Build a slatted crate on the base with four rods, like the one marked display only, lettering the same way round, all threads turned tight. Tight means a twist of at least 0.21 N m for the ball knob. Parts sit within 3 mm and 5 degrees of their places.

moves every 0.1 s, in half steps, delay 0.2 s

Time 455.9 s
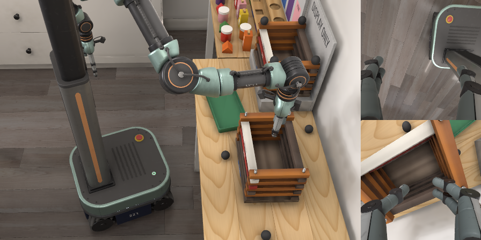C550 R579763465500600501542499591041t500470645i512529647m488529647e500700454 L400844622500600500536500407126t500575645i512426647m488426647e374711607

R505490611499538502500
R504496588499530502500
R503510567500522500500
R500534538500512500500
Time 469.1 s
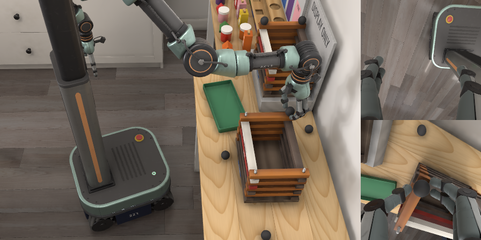C550 R593767483500600500557500418032t500475645i512524647m488524647e514704478 L400844622500600500536500407126t500575645i512426647m488426647e374711607

R497496501500380500500
R498498499500380500500
R498498499500380500500
R498496499500378500500
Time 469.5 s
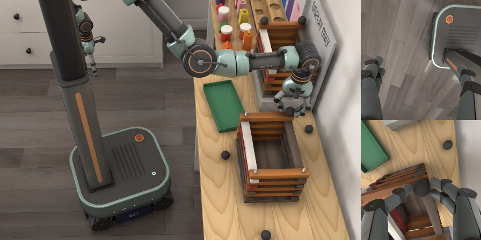C550 R593767483500600500599500487032t500475645i512524647m488524647e514704477 L400844622500600500536500407126t500575645i512426647m488426647e374711607

R498496499500380500500
R498498499500380500500
R500498500500382500500
R500498500500380500500
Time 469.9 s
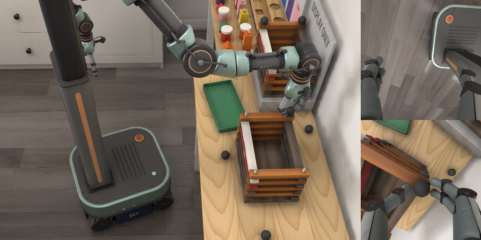C550 R593767482500600500567500574032t500475645i512524647m488524647e514704477 L400844622500600500536500407126t500575645i512426647m488426647e374711607

R500498500500382500500
R498498499500380500500
R498498499500382500500
R497498501500382500500
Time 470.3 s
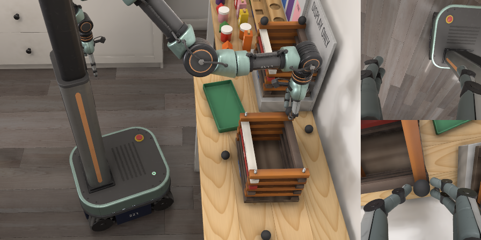C550 R594767482500600500499500600032t500475645i512524647m488524647e514704477 L400844622500600500536500407126t500575645i512426647m488426647e374711607

R499498502500380500500
R499498502500380500500
R499498502500380500500
R499498502500388500500
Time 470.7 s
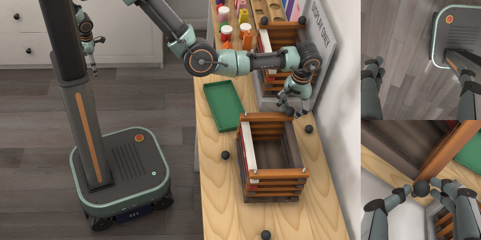C550 R594767482500600500418500557032t500475645i512524647m488524647e515704478 L400844622500600500536500407126t500575645i512426647m488426647e374711607

R499496502501428498500
R497496501501470498500
hold
hold
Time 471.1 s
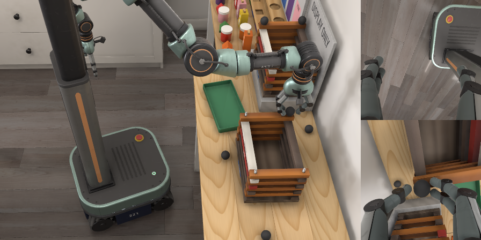C550 R594767483500600500400500508032t500475645i512524647m488524647e515704478 L400844622500600500536500407126t500575645i512426647m488426647e374711607

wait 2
Rt500505500i500495500m500494500
hold
Rt500505500i500495500m500494500
Rt500505500i500495500m500494500
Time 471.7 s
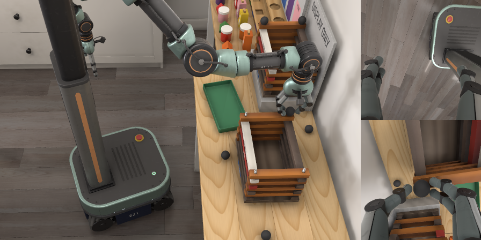C550 R594767483500600500400500507028t500477645i512522647m488522647e514704477 L400844622500600500536500407126t500575645i512426647m488426647e374711607

Rt500501500i500499500m500499500
Rt500512496i500491497m500491497
Rt500522490i500483493m500482493
Rt500529485i500477490m500477490
R497498501500526500500i500479491m500478490
R497498501500570500500t500528485i500478490m500477489
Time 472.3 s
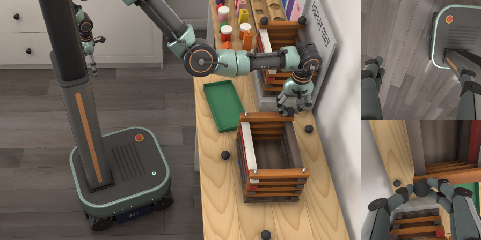C550 R594767483500600500400500507020t500481645i512518646m488517647e514704477 L400844622500600500536500407126t500575645i512426647m488426647e374711607

R497498501498604499500t500529485i500477490m500476489
R497496501498618499500
R497496501500622500500
R497498501500620500500
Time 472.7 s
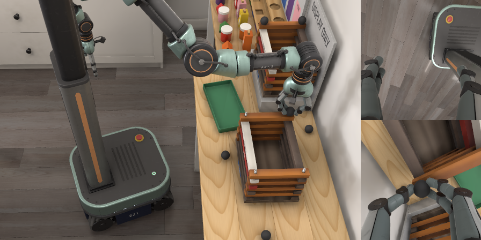C550 R594767482500600500412500547018t500482645i512517646m488517646e515704478 L400844622500600500536500407126t500575645i512426647m488426647e374711607

R497498501500618500500
R497496501498620499500
R497498501498620499500
R497498501498620499500
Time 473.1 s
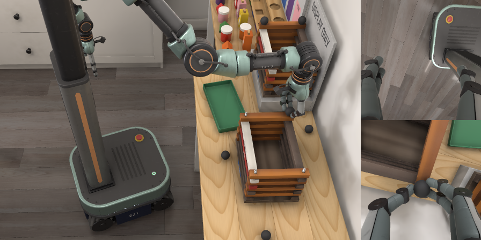C550 R594767482500600500488500599018t500482645i512517646m488517646e515704478 L400844622500600500536500407126t500575645i512426647m488426647e374711607

R497496501501622498500
R497498501500622500500
R497498501500620500500
R499496502498620499500
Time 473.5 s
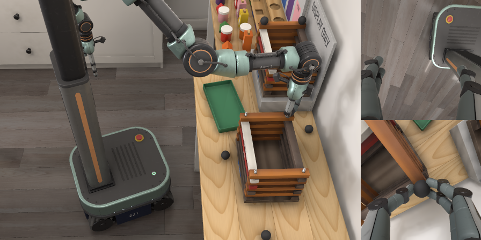C550 R593768482500600500566500575018t500482645i512517646m488517646e514704477 L400844622500600500536500407126t500575645i512426647m488426647e374711607

R499498502498618499500
R499498502500618500500
R499498502500622500500
R500498500500620500500
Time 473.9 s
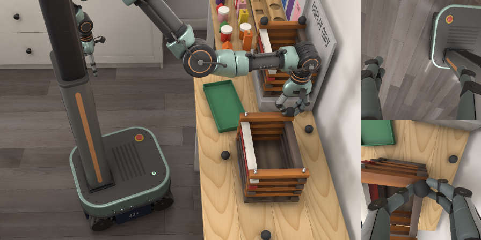C550 R593768483500600499599500511018t500482645i512517646m488517646e514704477 L400844622500600500536500407126t500575645i512426647m488426647e374711607

R500498500500620500500
R500498500500620500500
R500498500500618500500
R500498500500618500500
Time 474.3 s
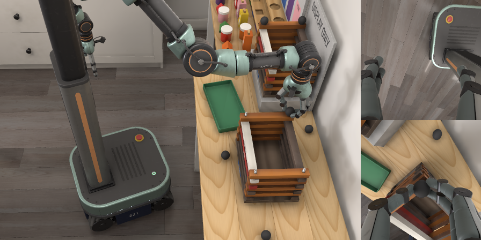C550 R593768483500600499573500432018t500482645i512517646m488517646e514704478 L400844622500600500536500407126t500575645i512426647m488426647e374711607

R498498499500622500500
R498498499501620498500
R498498499501620498500
R498498499500618500500
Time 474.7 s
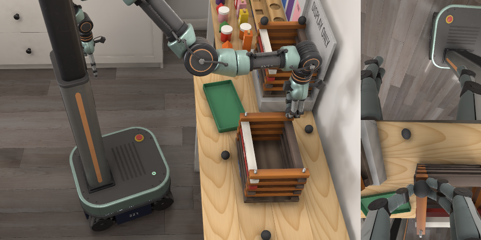C550 R594768483500600500498500400018t500482645i512517646m488517646e515704478 L400844622500600500536500407126t500575645i512426647m488426647e374711607

R498498499500622500500
R498498499500620500500
R498498499500594500500
R497498501500550500500
